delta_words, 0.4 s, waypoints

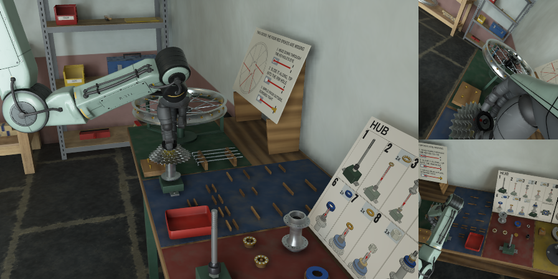R -113 439 1063, 0 100 -1, -8 1 100, 36, tips 19 28 149, 31 83 150, 8 83 150, -14 48 79. Base. Camera 586, 0 38 92, 100 1 0

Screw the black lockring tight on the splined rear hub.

R left 1 down 2 cw 32 close 18t502518496i499489498m500492497r500500494 B500500500
